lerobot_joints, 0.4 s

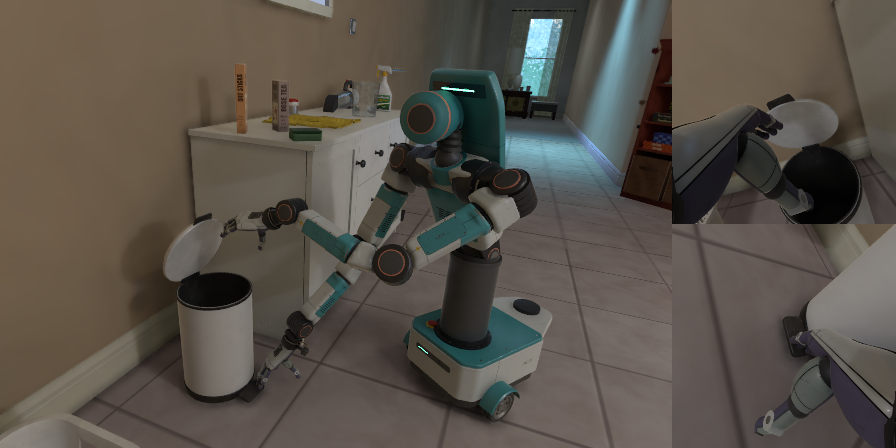R joints 45 9 -11 31 3 -24 24, 565 -270 38, -20 5 -98, 94 -27 -21, 93, tips 15 -10 122, 23 123 109, 4 130 113, -15 127 108, -28 102 98. L joints 79 -15 -55 70 27 -49 26, 661 -339 565, 10 -45 -89, -71 60 -38, 93, tips 15 10 122, 21 -103 119, 4 -105 123, -13 -106 119, -28 -102 98. Torso joints 10. Camera 1078 834 1080, -50 -79 -35, -85 52 5
{"right_j1.pos": 45.1, "right_j2.pos": 9.3, "right_j3.pos": -11.0, "right_j4.pos": 30.9, "right_j5.pos": 2.7, "right_j6.pos": -23.8, "right_j7.pos": 23.8, "right_grip.pos": 100, "right_thumb_x.pos": 14.9, "right_thumb_y.pos": -10.0, "right_thumb_z.pos": 121.9, "right_index_x.pos": 23.4, "right_index_y.pos": 123.3, "right_index_z.pos": 108.7, "right_middle_x.pos": 3.8, "right_middle_y.pos": 130.3, "right_middle_z.pos": 113.5, "right_ring_x.pos": -14.8, "right_ring_y.pos": 126.7, "right_ring_z.pos": 107.8, "right_little_x.pos": -28.4, "right_little_y.pos": 101.5, "right_little_z.pos": 98.4, "left_j1.pos": 78.7, "left_j2.pos": -15.1, "left_j3.pos": -55.0, "left_j4.pos": 70.2, "left_j5.pos": 26.6, "left_j6.pos": -49.0, "left_j7.pos": 26.4, "left_grip.pos": 100, "left_thumb_x.pos": 15.0, "left_thumb_y.pos": 9.7, "left_thumb_z.pos": 122.0, "left_index_x.pos": 21.2, "left_index_y.pos": -103.4, "left_index_z.pos": 119.0, "left_middle_x.pos": 4.0, "left_middle_y.pos": -105.0, "left_middle_z.pos": 122.9, "left_ring_x.pos": -12.5, "left_ring_y.pos": -105.6, "left_ring_z.pos": 119.4, "left_little_x.pos": -28.4, "left_little_y.pos": -101.5, "left_little_z.pos": 98.4, "t1.pos": 9.7}

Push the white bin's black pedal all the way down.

{"right_j1.pos": 37.4, "right_j2.pos": 11.4, "right_j3.pos": -9.8, "right_j4.pos": 49.0, "right_j5.pos": 3.6, "right_j6.pos": -35.4, "right_j7.pos": 24.7, "right_grip.pos": 100, "right_thumb_x.pos": 14.8, "right_thumb_y.pos": -9.7, "right_thumb_z.pos": 122.0, "right_index_x.pos": 23.4, "right_index_y.pos": 123.1, "right_index_z.pos": 108.1, "right_middle_x.pos": 4.9, "right_middle_y.pos": 118.6, "right_middle_z.pos": 119.3, "right_ring_x.pos": -14.8, "right_ring_y.pos": 126.8, "right_ring_z.pos": 107.6, "right_little_x.pos": -28.4, "right_little_y.pos": 101.5, "right_little_z.pos": 98.4, "left_j1.pos": 88.8, "left_j2.pos": -20.0, "left_j3.pos": -63.7, "left_j4.pos": 50.4, "left_j5.pos": 37.5, "left_j6.pos": -34.0, "left_j7.pos": 23.7, "left_grip.pos": 100, "left_thumb_x.pos": 15.0, "left_thumb_y.pos": 9.7, "left_thumb_z.pos": 122.0, "left_index_x.pos": 21.2, "left_index_y.pos": -103.4, "left_index_z.pos": 119.0, "left_middle_x.pos": 4.0, "left_middle_y.pos": -105.0, "left_middle_z.pos": 122.9, "left_ring_x.pos": -12.5, "left_ring_y.pos": -105.6, "left_ring_z.pos": 119.4, "left_little_x.pos": -28.4, "left_little_y.pos": -101.5, "left_little_z.pos": 98.4, "t1.pos": 10.2}
